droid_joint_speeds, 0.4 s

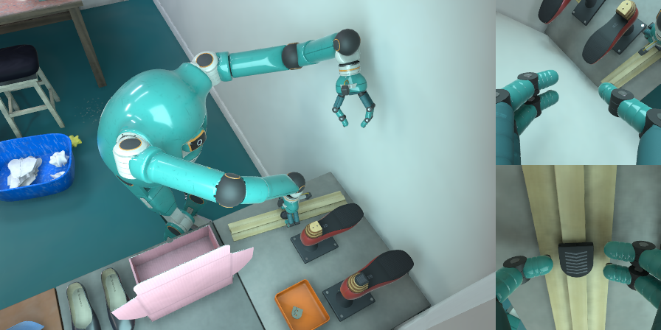R joints 122 29 -115 76 -68 56 -72, 542 -14 758, 1 0 -100, 70 -71 1, 45, tips 0 -32 130, 12 31 131, -12 30 130. L joints 117 52 -36 69 83 -98 41, 647 135 1205, 44 -37 -82, -89 -4 -46, 40, tips 0 29 145, 12 -28 147, -12 -28 147. Torso joints 406. Base. Camera 633 -692 2001, -21 54 -81, 91 42 5

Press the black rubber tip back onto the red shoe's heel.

[0.00, 0.00, 0.00, 0.00, 0.00, 0.00, 0.00, 0.71, 0.000, 0.013, 0.000, 0.000, -0.013, -0.002, 0.000, -0.013, 0.000, 0.00, 0.00, 0.00, 0.00, 0.00, 0.00, 0.00, 0.68, 0.000, 0.000, 0.000, 0.000, 0.000, 0.000, 0.000, 0.000, 0.000, 0.000, 0.000, 0.000, 0.000]
